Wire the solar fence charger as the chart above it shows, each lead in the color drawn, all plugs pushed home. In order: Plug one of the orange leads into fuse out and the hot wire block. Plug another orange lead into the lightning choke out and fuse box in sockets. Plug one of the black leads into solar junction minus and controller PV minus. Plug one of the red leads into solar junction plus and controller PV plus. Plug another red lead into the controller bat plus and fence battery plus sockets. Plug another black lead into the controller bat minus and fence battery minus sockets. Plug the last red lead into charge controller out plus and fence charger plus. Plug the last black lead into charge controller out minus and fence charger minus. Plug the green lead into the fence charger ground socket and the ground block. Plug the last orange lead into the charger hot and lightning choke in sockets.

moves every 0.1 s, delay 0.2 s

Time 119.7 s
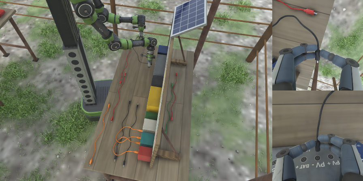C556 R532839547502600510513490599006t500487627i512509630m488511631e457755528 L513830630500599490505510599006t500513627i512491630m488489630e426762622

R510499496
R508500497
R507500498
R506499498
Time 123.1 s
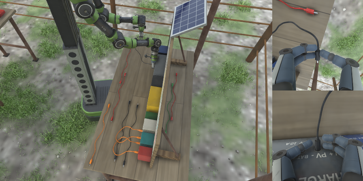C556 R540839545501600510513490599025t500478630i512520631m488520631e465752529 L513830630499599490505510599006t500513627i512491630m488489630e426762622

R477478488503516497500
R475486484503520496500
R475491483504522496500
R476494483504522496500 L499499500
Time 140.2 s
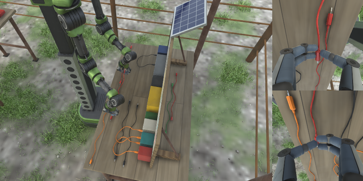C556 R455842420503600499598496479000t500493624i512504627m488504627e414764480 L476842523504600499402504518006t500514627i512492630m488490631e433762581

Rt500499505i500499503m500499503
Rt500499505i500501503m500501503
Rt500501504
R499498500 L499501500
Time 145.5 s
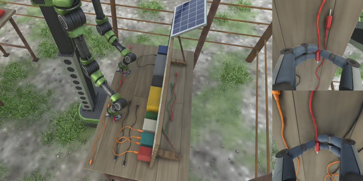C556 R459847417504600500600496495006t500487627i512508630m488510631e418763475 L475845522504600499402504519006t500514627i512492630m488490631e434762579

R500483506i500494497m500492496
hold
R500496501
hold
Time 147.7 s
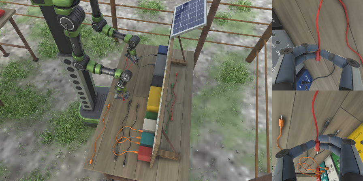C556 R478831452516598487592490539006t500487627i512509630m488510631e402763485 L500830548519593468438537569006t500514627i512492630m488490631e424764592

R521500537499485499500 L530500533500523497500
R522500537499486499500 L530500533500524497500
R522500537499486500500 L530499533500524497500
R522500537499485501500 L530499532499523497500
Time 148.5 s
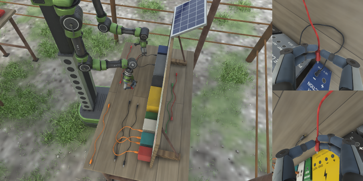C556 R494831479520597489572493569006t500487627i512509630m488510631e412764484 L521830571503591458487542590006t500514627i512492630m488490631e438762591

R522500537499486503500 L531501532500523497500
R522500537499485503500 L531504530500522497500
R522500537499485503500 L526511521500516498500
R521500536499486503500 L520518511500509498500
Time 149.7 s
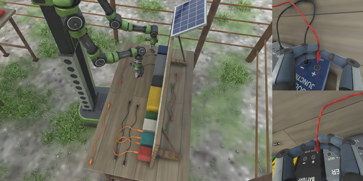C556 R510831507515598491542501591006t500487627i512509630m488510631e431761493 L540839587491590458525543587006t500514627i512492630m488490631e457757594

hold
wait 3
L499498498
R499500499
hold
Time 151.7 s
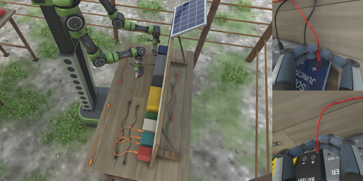C556 R510832507515598492542501591006t500487627i512509630m488510631e431761493 L545839585491590458525543587006t500514627i512492630m488490630e463754593

R499499499 L504499499t500492496i500507496m500509495
L508498498t500490494i500509495m500510494
L511498497
L511498497t500490494
L512497497
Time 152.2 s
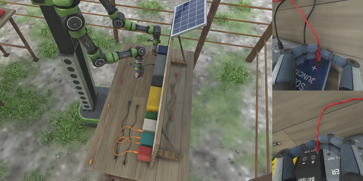C556 R510831507515598492542501591006t500487627i512509630m488510631e431761493 L546839585491590458525543587005t500513627i512492630m488490630e466752593

L512497497
hold
hold
hold
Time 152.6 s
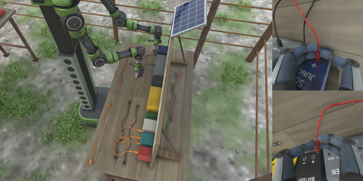C556 R510831507516598492542501591006t500487627i512509630m488510631e431761493 L548839585490590458524543587005t500513626i512492630m488490630e468751593

hold
hold
L503498499
L498499500500500500500t500494497i500504497m500506496
R500499500 L498499501t500502501i500495500m500497499
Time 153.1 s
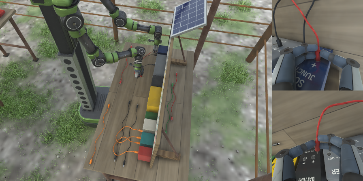C556 R510831507516598492542501591006t500487627i512509630m488510631e431761493 L548839585491590458524543587005t500513626i512492630m488490630e468751593

L498499500t500507503i500489501m500491500
R498498500 Lt500508503i500488501m500491500
L497497501t500508503m500492501
R497498499500500499500 L493486507500499500500t500503501i500496500m500496500
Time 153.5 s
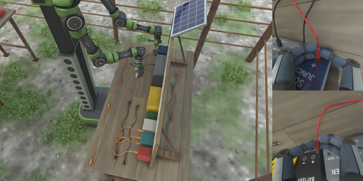C556 R511831507515599492542501591006t500487627i512509630m488510631e431761493 L548839585491590458524543587018t500518629i512483631m488483630e467752593

L490476513500497500500i500499500m500499500
R498499500 L484474513500491500500
L480480509500485500500
R499499500 L477488505500480500500
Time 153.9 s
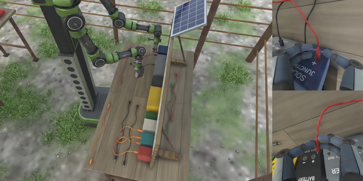C556 R510831507516598492542500591006t500487627i512509630m488510631e430761492 L546834588492590458522543588025t500522630i512479631m488480631e461755594

L477493503500478500500
R499498499 L477495502500478500500
R498498499 L478495502499478500500
R498498500 L478495502499478500500
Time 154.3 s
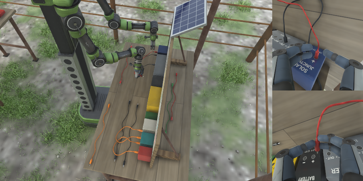C556 R510831507516598492542500591006t500487627i512509630m488510631e430761492 L539830589502590457501543590025t500522630i512479631m488480631e450759594

R498499500500500499500 L478495501499478500500
L478495501500477500500
R498499500 L478495501500477500500
L477495501500478500500
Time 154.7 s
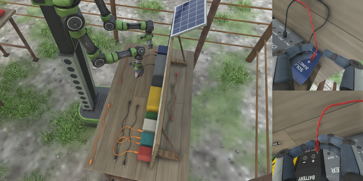C556 R510830507517598492542500591006t500487627i512509630m488510631e430761492 L532828590514590459477543587025t500522630i512479631m488480631e440762594

R499498500 L477495500500478500500
L478495500500478500500
R499498500 L478495501499478500500
L478496501499478500500
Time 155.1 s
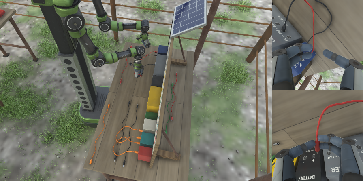C556 R510830507517598492542500591006t500487627i512509630m488510631e430761492 L524827590525590465454543578025t500522630i512479631m488480631e431763594

R498499499500500499500 L478496501499477500500
R498499499 L478495501500477500500
L478495501500477500500
R499498500 L478495500500478500500
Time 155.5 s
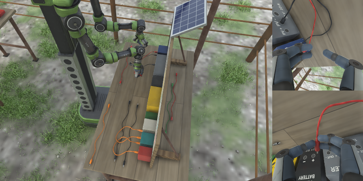C556 R509830507517598492542500591006t500487627i512509630m488510631e429762492 L517825591534590472435544562025t500522630i512479631m488480631e422764593

L478496500500478500500
R499498500 L478495501500478500500
L479495501499478500500
R498499500 L479495501499478500500
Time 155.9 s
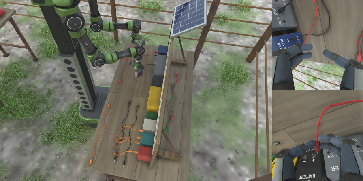C556 R509830507518598492542500591006t500487627i512509630m488510631e429762492 L509824591541590484419544539025t500522630i512479631m488480631e414764593

R498499500 L479496500500478500500
L482496500500481500500
L486497500500486500500
R499499500500500499500 L491498500500491500500
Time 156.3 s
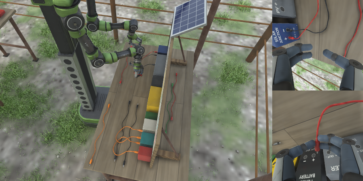C556 R509829507518598492542500591006t500487627i512509630m488510631e429762492 L503822592544590494412544519025t500522630i512479631m488480631e407763594

L495498500
L498499500500498500500
hold
hold
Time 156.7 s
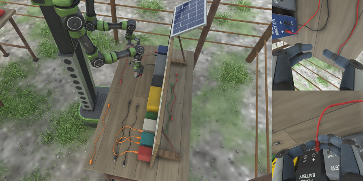C556 R509829507518598492542500591006t500487627i512509630m488510631e429762492 L500822592544590499411544510025t500522630i512479631m488480631e405762594

hold
B500501501
B501507507
R499499500 B503519520
L499500502 B504533534
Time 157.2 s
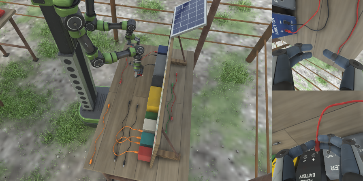C556 R509829508518598492542499591006t500487627i512509630m488510631e429762493 L500822592544590499411544509025t500522630i512479631m488480631e405762595

B505545545
B506552552
B506555555
B506554554
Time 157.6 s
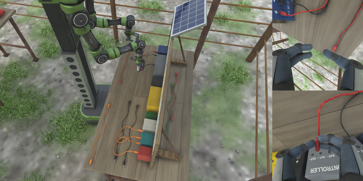C556 R515829534519598495532499595006t500487627i512509630m488510631e438762515 L497822618544590504410544499025t500522630i512479631m488480631e401762613

B505549550
B504540541
B503527529
B502513514
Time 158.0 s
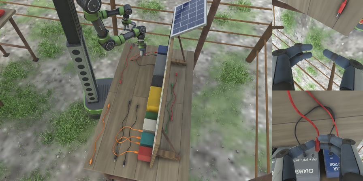C556 R518829577520598497517500599006t500487627i512509630m488510631e445762542 L487822656543590510411544485025t500522630i512479631m488480631e394762634

hold
hold
hold
hold
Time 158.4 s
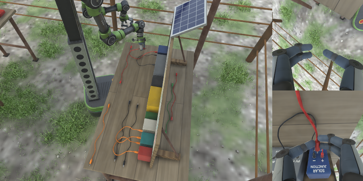C556 R518829585520598498513499599006t500487627i512509630m488510631e445762546 L484822663542590512412544482025t500522630i512479631m488480631e392762637

R499499503500500500500
R499499503
R499499501
hold
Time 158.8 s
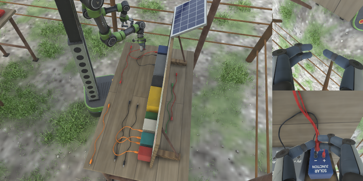C556 R518829585520598498513499599006t500487627i512509630m488510631e446762547 L484822663542590512412544482025t500522630i512479631m488480631e392762637

hold
R508501479498500505500
R517502461495500509500
R523502447493501512500
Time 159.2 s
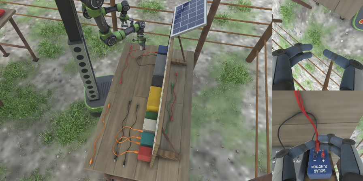C556 R519829584518598498513500599006t500487627i512509630m488510631e446762547 L484822663542590512412544482025t500522630i512479631m488480631e392762637

R524503444492501513500
R524506447493501513500
R523510452494500511500
R519515466495500507500
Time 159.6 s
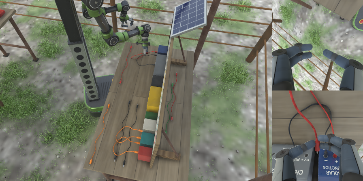C556 R527831566503599489513510599006t500487627i512509630m488510631e454760547 L484822664542590512412544482025t500522630i512479631m488480631e392762637

R515518480497500504500
R510518491
R507514496
R503509499
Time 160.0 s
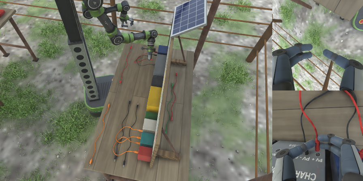C556 R533836557496599485512515598006t500487627i512509630m488510631e463757548 L484822663542590512412544482025t500522630i512479631m488480631e392762637

R502504500
hold
hold
hold
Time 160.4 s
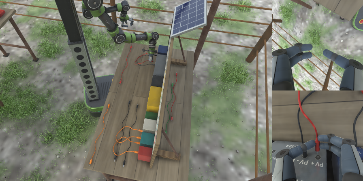C556 R535839556496599485512516598006t500487627i512509630m488510631e465756549 L484822663542590512412544482025t500522630i512479631m488480631e392762637

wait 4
R499500500
hold
hold
hold
R502499499
R505499498
R507499498
R507499498
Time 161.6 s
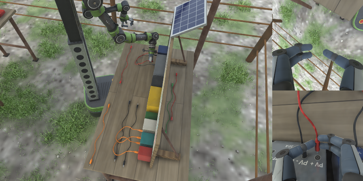C556 R535839556496599485512516598006t500487627i512509630m488510631e466755549 L484822663542590512412544482025t500522630i512479631m488480631e392762637

R507499498
R506499497
R506499498
R506499498
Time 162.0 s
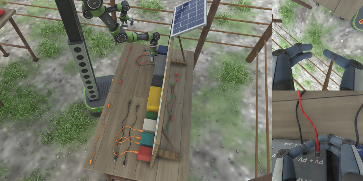C556 R538839556496599485512516598006t500487627i512509630m488510631e469754550 L484822663542590512412544482025t500522630i512479631m488480631e392762637

hold
hold
hold
R505499498t500509495i500492495m500491495
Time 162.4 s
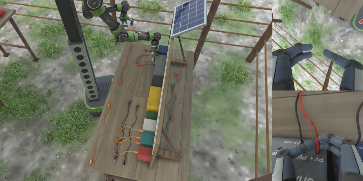C556 R540839555496599485512516598006t500487627i512509630m488510631e471753550 L484822664542590512412544482025t500522630i512479631m488480631e392762637

R508499497t500510494i500491494m500489494
R511499496t500511494
R512499497
R513498497500500499500
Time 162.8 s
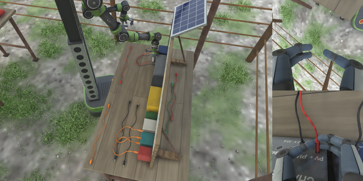C556 R541839555496599485512516598005t500487627i512508630m488510631e472752551 L484822664542590512412544482025t500522630i512479631m488480631e392762637

R512499497
hold
hold
hold
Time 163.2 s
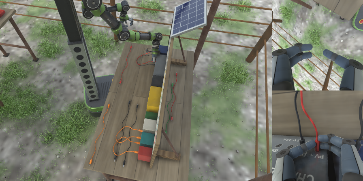C556 R542839555496599484512516598005t500488627i512509630m488511631e475751551 L483822664543590512412544482025t500522630i512479631m488480631e392762637

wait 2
R504499498t500508495i500492495m500490494 L496500504500500501500
R499499499t500502499i500500498m500498497 L491501510501500502500
R498499499t500494502i500508500m500506499 L488501515501500503500
Rt500491503i500511501m500509500 L486501516501500504500
